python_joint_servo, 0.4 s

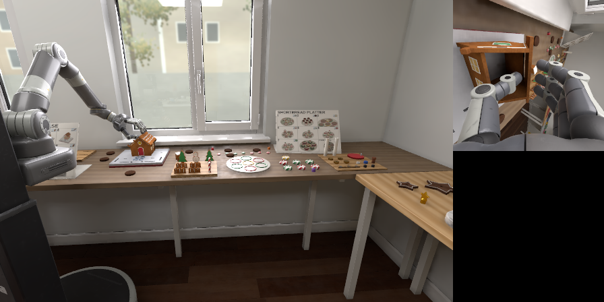R joints -31 42 -10 100 -81 70 114, 669 10 156, 32 -76 -56, 22 -52 83, 25, tips 0 -25 176, 30 23 178, 0 23 178, -30 23 178. Torso joints 766. Base. Camera -480 -961 505, 90 31 -32, 32 -95 -1
arm.servo_j([-0.536, 0.738, -0.176, 1.737, -1.409, 1.217, 1.995])
arm.gripper.move(0.025)
arm.move_thumb(0.000, -0.025, 0.176)
arm.move_index(0.030, 0.023, 0.178)
arm.move_middle(0.000, 0.023, 0.178)
arm.move_ring(-0.030, 0.023, 0.178)
torso.move(0.766)
base.move(0.000, 0.000, 0.000)

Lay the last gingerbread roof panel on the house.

arm.servo_j([-0.570, 0.687, -0.175, 1.734, -1.391, 1.279, 1.931])
arm.gripper.move(0.026)
arm.move_thumb(0.000, -0.026, 0.176)
arm.move_index(0.030, 0.024, 0.179)
arm.move_ring(-0.030, 0.024, 0.178)
